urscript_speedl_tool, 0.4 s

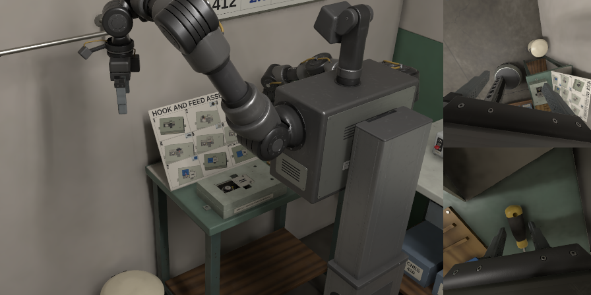R 224 1144 1982, 0 100 1, -34 0 94, 48. L -237 622 1269, 0 100 0, -9 0 100, 110. Base. Camera 1169, 1 52 86, 100 -2 0

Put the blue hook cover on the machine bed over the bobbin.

speedl(in_tool([-0.082, -0.120, -0.075, 0.00, 0.01, -0.26]), a=5) # right
rq_move(169) # right
speedl(in_tool([0.000, 0.000, 0.000, 0.00, 0.00, 0.00]), a=5) # left
rq_move(0) # left
set_base([0.000, 0.000, 0.000])
